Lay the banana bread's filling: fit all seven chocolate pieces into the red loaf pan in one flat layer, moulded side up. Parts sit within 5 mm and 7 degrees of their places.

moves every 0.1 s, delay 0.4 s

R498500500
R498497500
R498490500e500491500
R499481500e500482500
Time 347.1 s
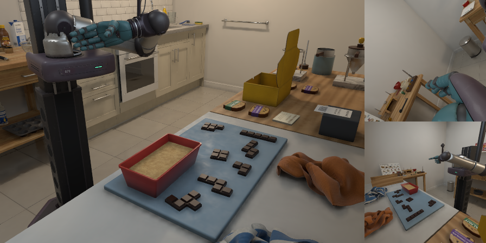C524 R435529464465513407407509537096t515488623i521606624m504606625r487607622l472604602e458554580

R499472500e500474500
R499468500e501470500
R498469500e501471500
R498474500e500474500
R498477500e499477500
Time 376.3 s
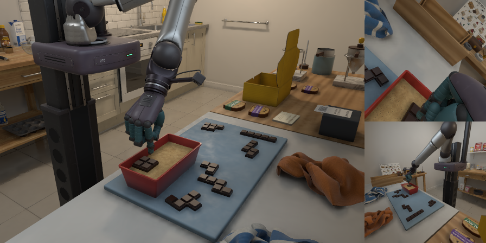C524 R482588406497600493464493407000t521544581i518546624m506543575r490540566l478538559e505484503

R501512503
R499509501
R498507499
R497504498
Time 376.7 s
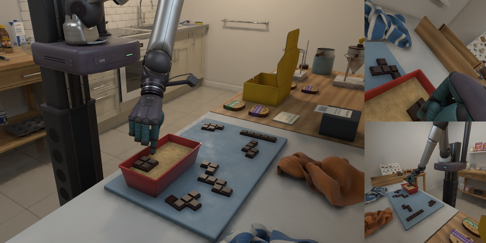C524 R483592411497598481492481402000t521544580i517547624m506543575r490540566l478538559e500471490

R496502495
R494500492
R492500490
R491499489
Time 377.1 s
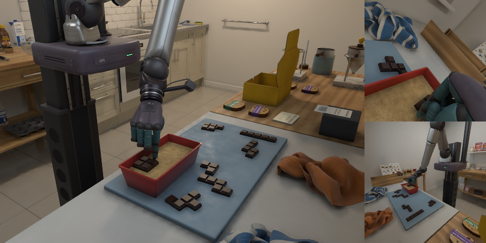C524 R484595412499598479496479402000t521544580i517547624m506543575r490540566l478538559e500473486

R491499489
R491499489
R491500489
R492500491
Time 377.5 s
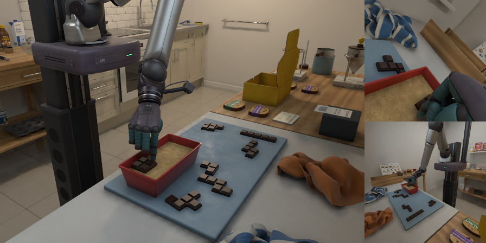C524 R482596410499598479496479402000t521544580i517547624m506543575r490540566l478538559e500473483

R494500493
hold
R498499498
R499496500
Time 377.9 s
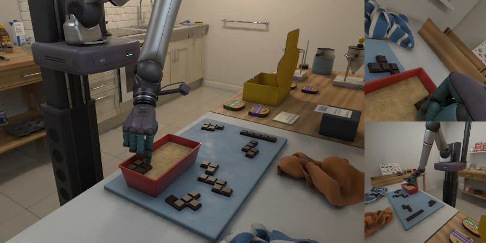C524 R479596406499598479496479402000t521544580i517547624m506543575r490540566l478538559e499473477

R500491502501499500500i499503501
R499481501505492500500
R497472498510483501500
R491470491515476502500
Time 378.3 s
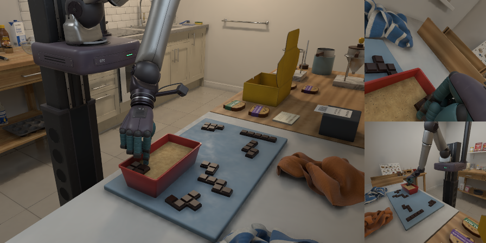C524 R478596404499598479496479402000t521544580i518545624m506543575r490540566l478538559e498473475

R486474487517472502500
R486482488513478502500
R491489492507487501500
hold
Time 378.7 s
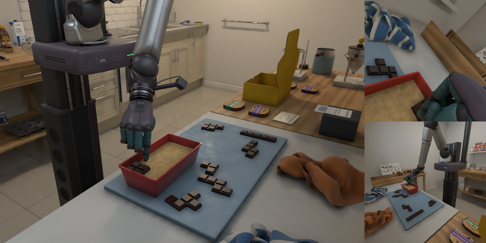C524 R479591405500599484504484401000t521544580i517548625m506543575r490540566l478538559e492465472

hold
hold
hold
hold
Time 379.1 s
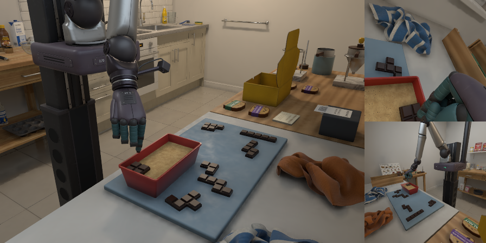C524 R475584401500600499529500404000t521544580i517548625m506543575r490540566l478538559e470450457

Rt500500501i500501501
Rt499500513i498513503
Rt497486535i497533504
Rt495459541i498548500
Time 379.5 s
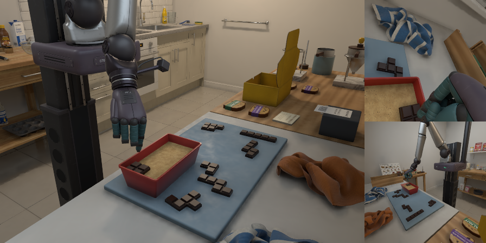C524 R475584401500600500530500405000t521544580i517548625m506543575r490540566l478538559e469449456

Rt495447527i500544496
Rt498461509l501501500
Rt499481499
Rt500493498
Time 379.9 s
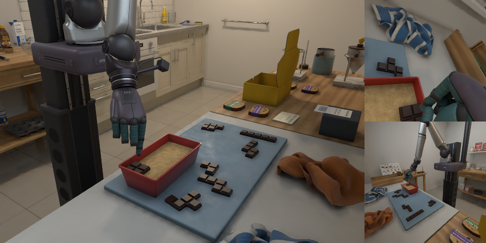C524 R475584401500600500530500405004t519538606i515570629m506543575r490540566l478538559e469449456

hold
R499497501500497500500t500511501i500491502
R501493501500490500500t500516500i500489502
R504488503500481500500t500515496i500487500
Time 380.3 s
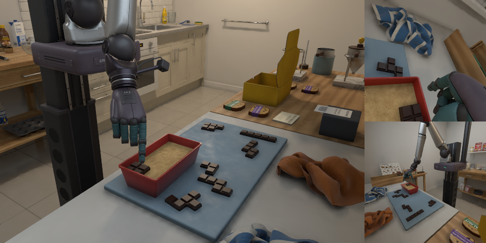C524 R475584401500600500530500405069t515491624i515605624m506543575r490540566l479539559e469449456

R509485504500472500500t500511490i500489494
R514486507500466499500t501511484i500489488
R518488508500463499500t501511487i501488484
R520492510500462499500t501512492i501490488
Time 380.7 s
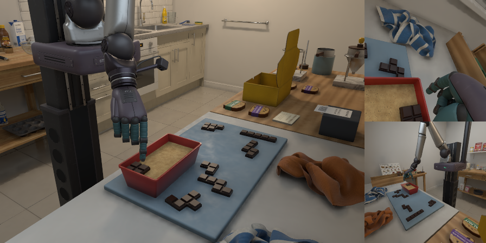C524 R475583402499600500536500407052t516502624i515595626m506543575r490540566l479539559e467449456

R522494511500461500500t500509497i501490494
R523497511500461500500t499503499i499502501e464506477
R524499512500461499500t500504499i500500499m500500498r500500499l500500499e476509479
R525501512501461499500t500500499i501496499m500500499r500500501l500499500
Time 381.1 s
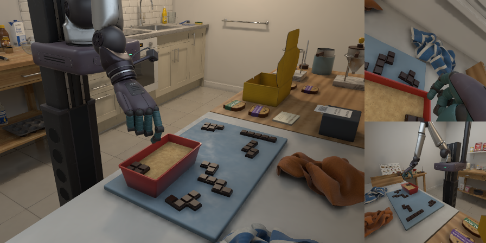C524 R480578404500600500569500427029t517517608i516578611m506543575r490540566l479539559e453444450

R525503513501461499500t501500500m500500501r500500501
R525505513501462500500t500498500i500499500m500500501l500500501
R524508514500462500500t500503500i500498499m500500499r500500499l501501499
R524509514500462500500t500499500i500499500m500500499r500500499l501500500
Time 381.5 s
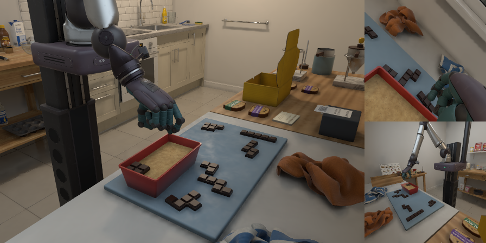C524 R489577407500600499594500465020t516524606i516575608m506544573r490540565l479539559e440445443

R525510514500461500500t500501499i500496499l500500499
R525512513500462500500t500500501i500500501m500500501r500500501l500500501
R525515513500462500500t500502500i500499500r500501500l500501500
R525518513500463500500t500500501i500501501l500500501e530530489
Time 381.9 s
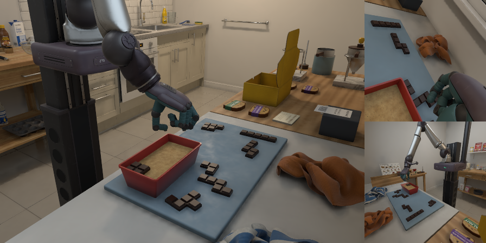C524 R498579411500600500600500510018t517524606i517570607m506544574r490540566l479539559e444450439

R524521513500463500500e531533490
R523526512500464500500i500501500e532537490
R522532511500464500500r500499500
R519537509500469500500e538544497
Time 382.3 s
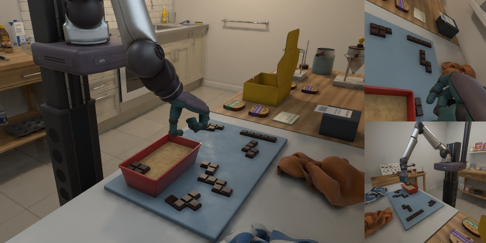C524 R506584416500600500585500553016t517525606i517569607m506543574r490540566l479539559e455457436

R513539507500479500500e533541499
R507534505500489500500
R503521503
hold
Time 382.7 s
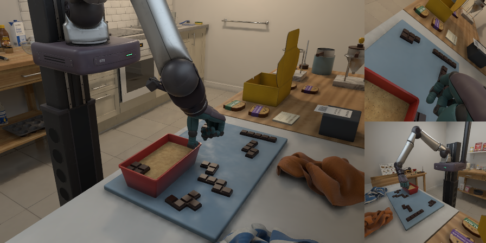C524 R515593419500600500555500583017t517524607i517570608m506543574r490540566l478539560e466469433

hold
hold
hold
hold
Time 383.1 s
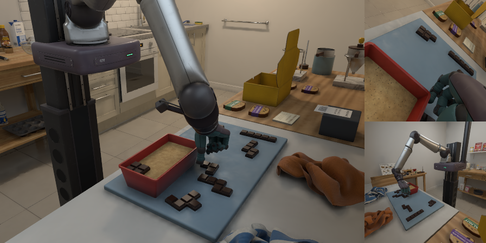C524 R518604421500600500543500590017t517524607i517570608m506543574r490540566l478539560e475481432

R500499500
hold
hold
R499499501
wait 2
R500505500
R500510500
R500515500
R500516500
R500513500
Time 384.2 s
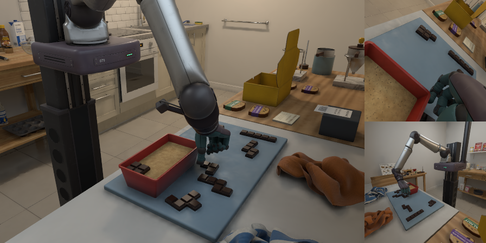C524 R518604421500600500543500590017t517524607i517570608m506543574r490540566l478539560e475481432

R499510501
hold
hold
hold
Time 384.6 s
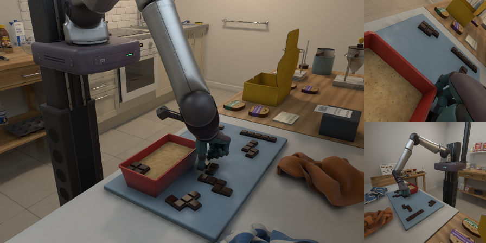C524 R518609421500600500543500590017t517524607i517570608m506543574r490540566l478539560e476485432

Rt501505500i501495501
hold
hold
Ri500495500
Rt500501500i500495500
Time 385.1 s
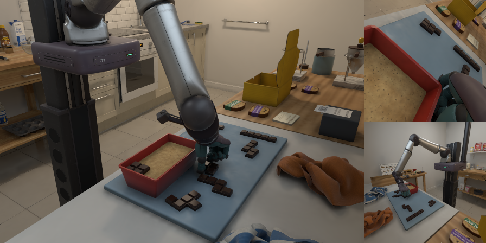C524 R518610421500600500543500590017t517524607i517570607m506543574r490540566l478539560e476487431

Rt500498499i500499499
Rt500501498i500498498m500500498r500501499l501500498
Rt500504498i501496498m500500497r500500497
R499498500t500505498m500500497l501500497
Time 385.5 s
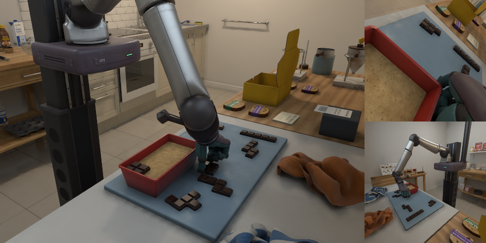C524 R518610421500600500543500590010t518529607i518564608m506543574r490540566l478539560e476487431

R499496500t500505499i501494499m500500497r500500497
R499492500t500505498m500500497r500500497l501500497
R499488501i501493497m500500497r500500497
R500483501t501506498i501493497m500500497r500500497l500501498
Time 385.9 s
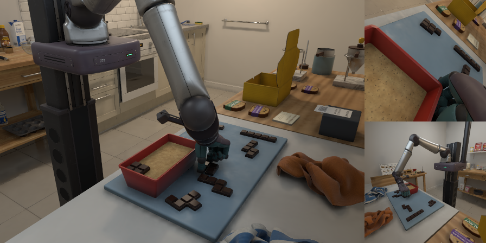C524 R518611421500600500543500590010t518529606i518563607m506544572r490540564l479539559e476487431

R499480501m500500497r500501497l500500498
R499482501
R499488500t500506497m500500497r500501498l500501498
hold
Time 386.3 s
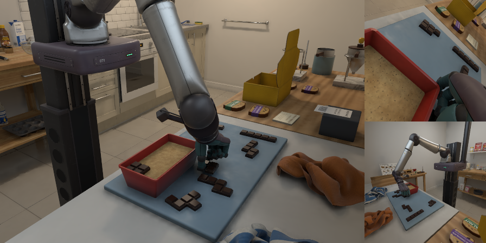C524 R518609421500600500543500590009t518530606i518563608m506544569r490540561l479539555e476485432

hold
Rm500501499r499501499l500501499
hold
R499492500499503500500
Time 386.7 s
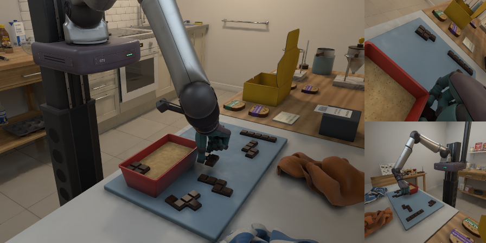C524 R518603421500600500543500590009t518529607i518563608m506544565r490541558l479540553e475480433

R498479500499508500500m500501499r500501499l500501499e489481502
R494466500499517500500e481466506
R489457499500527499500
R484457498500535499500
R480462497500539499500
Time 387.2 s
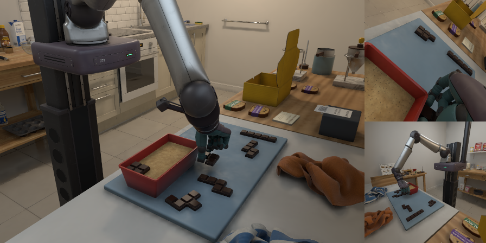C524 R518602421500600500543500590009t518530607i518563608m506545563r490542557l478541552e475480433

R477471497500541500500
R476478497500542500500
R475485496500543500500e468471510
R474490496499543500500e467476506
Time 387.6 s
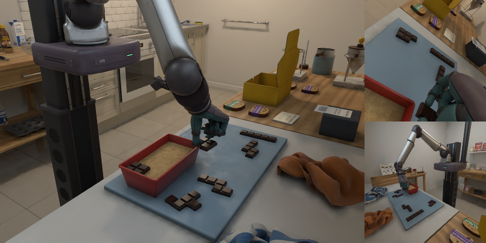C524 R516590420500600499566500575010t518530607i518563608m506545562r490542556l478542551e467466436

R475496497499541500500e469482502
R477501497500537501500e472489498
R479505498500534501500
R480510498500532501500e500498503
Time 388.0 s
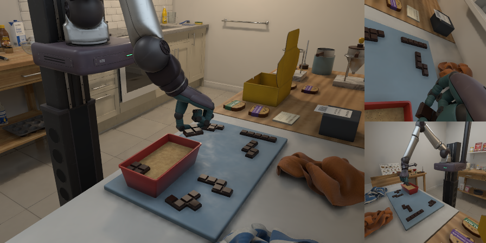C524 R508581419500600499594500535010t518530607i518563608m506545562r490542556l478542551e457453441

R481514499500531501500e527501513
R482519498500529500500e544506517
R486525497499524500500e547515511
R489528496499518500500
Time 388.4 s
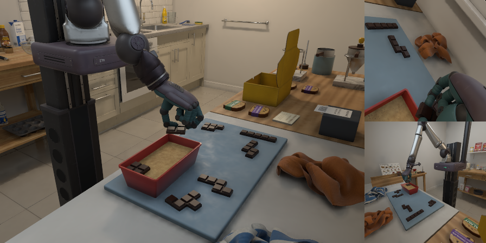C524 R500581418499600499599501490010t518530607i518563608m506545562r490542556l478542551e447449441

R493522497
R496511498499505500500t499505498r500501500
hold
hold
